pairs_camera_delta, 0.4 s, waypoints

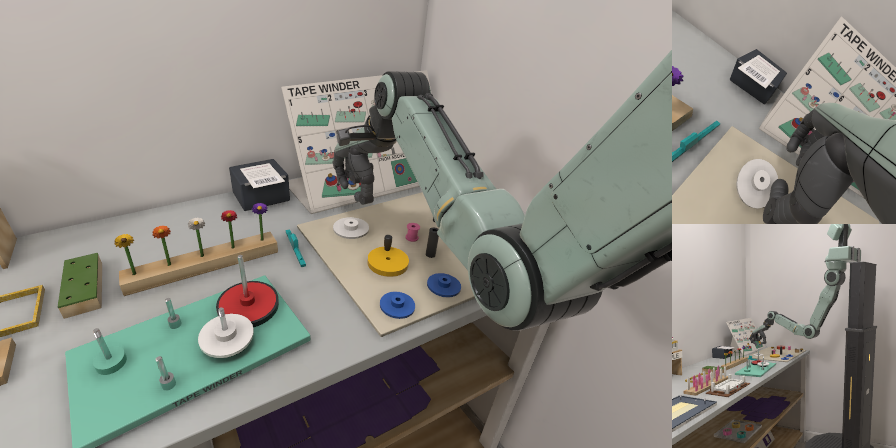R 35 -61 817, 0 85 53, -42 -48 77, 28, tips 21 24 128, 22 89 130, 8 52 89, -13 48 80. Base. Camera 483, 0 -84 -54

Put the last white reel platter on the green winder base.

position x=+1 y=+37 z=+26 rotation rx=+0.7 ry=+0.4 rz=+0.4 grip=+1 thumb thumb_x=+0 thumb_y=+1 thumb_z=+0 index index_x=+0 index_y=+0 index_z=+0 middle middle_x=+0 middle_y=+0 middle_z=+0 ring ring_x=+0 ring_y=+0 ring_z=+0 | base forward=+0 left=+0 turn_left=+0.0
